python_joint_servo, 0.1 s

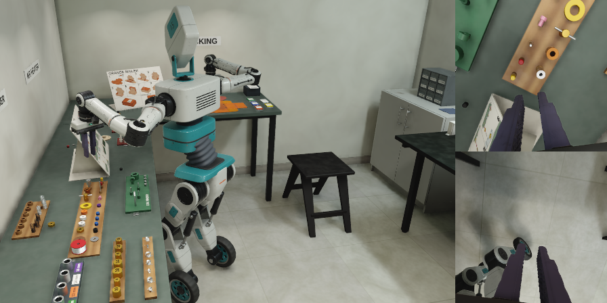R joints 88 109 -71 117 -77 107 -125, 242 -498 182, -6 6 -100, -70 -71 0, 19. L joints 95 121 -74 126 -79 100 -2, 223 497 180, 12 -3 -99, 16 99 -1, 21. Torso joints 327. Base. Camera -1164 1577 899, 48 -78 -39, -85 -53 1
right.servo_j([1.528, 1.899, -1.237, 2.041, -1.350, 1.872, -2.176])
right.gripper.move(0.019)
left.servo_j([1.657, 2.118, -1.300, 2.208, -1.383, 1.748, -0.042])
left.gripper.move(0.021)
torso.move(0.327)
base.move(0.000, 0.000, 0.000)

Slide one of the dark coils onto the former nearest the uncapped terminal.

right.servo_j([1.529, 1.898, -1.236, 2.041, -1.350, 1.874, -2.176])
left.servo_j([1.636, 2.175, -1.303, 2.079, -1.424, 1.727, -0.130])
